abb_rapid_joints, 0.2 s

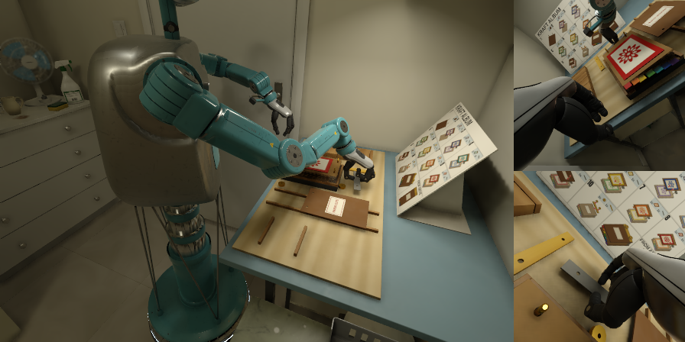R joints 55 0 -47 57 -1 -80 70, 627 -99 23, 0 0 -100, 87 -49 0, 8, tips 18 30 106, 18 63 108, 7 44 64. L joints 70 64 -81 127 48 -55 41, 433 200 113, 0 0 -100, -86 50 0, 16, tips 16 -31 124, 21 -62 125, 4 -62 125. Torso joints 328. Base. Camera 111 -770 540, 18 83 -52, 98 -22 -1
T_ROB_R: MoveAbsJ [55.0,0.3,-47.2,57.4,-0.5,-80.2,69.6], vmax, fine, tool0;
T_ROB_R: g_MoveTo 8.1;
T_ROB_R: Set_thumb [18.2,30.2,106.5];
T_ROB_R: Set_index [18.0,62.8,108.0];
T_ROB_R: Set_middle [6.6,43.7,63.6];
T_ROB_L: MoveAbsJ [70.0,64.4,-81.4,127.5,48.5,-54.8,41.3], vmax, fine, tool0;
T_ROB_L: g_MoveTo 15.6;
T_ROB_L: Set_thumb [15.7,-31.4,123.9];
T_ROB_L: Set_index [21.2,-61.7,125.3];
T_ROB_L: Set_middle [4.0,-62.1,125.2];
Set_torso [327.8];
Set_base [0.0,0.0,0.0];

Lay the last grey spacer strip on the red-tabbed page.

T_ROB_R: MoveAbsJ [55.4,0.6,-46.9,58.9,-0.2,-81.8,69.1], vmax, fine, tool0;
T_ROB_R: g_MoveTo 0.0;
T_ROB_R: Set_thumb [18.4,33.6,104.2];
T_ROB_R: Set_index [18.8,57.6,105.8];
T_ROB_R: Set_middle [6.6,44.6,63.0];
T_ROB_L: g_MoveTo 15.7;
T_ROB_L: Set_thumb [15.6,-30.3,124.4];
T_ROB_L: Set_index [21.3,-62.3,125.1];
T_ROB_L: Set_middle [4.1,-62.1,125.3];
